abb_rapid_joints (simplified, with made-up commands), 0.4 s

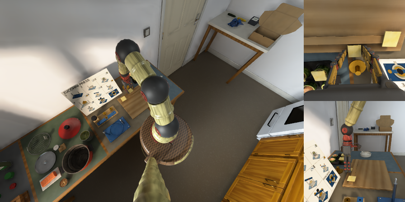R joints 15 33 40 79 0 28 -9, 594 -153 35, 0 0 -100, 12 99 0, 59. Torso joints 375. Base. Camera 21 143 986, 28 -33 -90, -75 -66 0
MoveAbsJ [15.4,33.0,39.7,79.4,0.5,27.6,-8.7], v10, fine, tool0;
g_MoveTo 59.4;
Set_torso [375.4];
Set_base [0.0,0.0,0.0];

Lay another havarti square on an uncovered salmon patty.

MoveAbsJ [15.3,33.3,39.7,79.2,0.5,27.5,-8.7], v10, fine, tool0;
Set_base [-0.1,0.0,0.0];
